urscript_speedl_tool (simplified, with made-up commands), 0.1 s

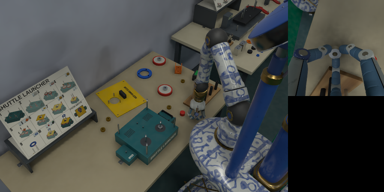R 308 1254 1102, 0 100 -1, -74 1 68, 19, tips 0 -18 146, 14 8 146, -16 9 146. Base. Camera 2022, 0 70 71, 100 0 0

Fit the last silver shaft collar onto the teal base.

speedl(in_tool([0.067, 0.036, -0.211, 0.00, 0.00, 0.00]), a=5)
rq_move(247)
set_thumb([0.000, 0.000, 0.000])
set_index([0.000, 0.000, 0.000])
set_middle([0.000, 0.000, 0.000])
set_base([0.000, 0.000, 0.00])
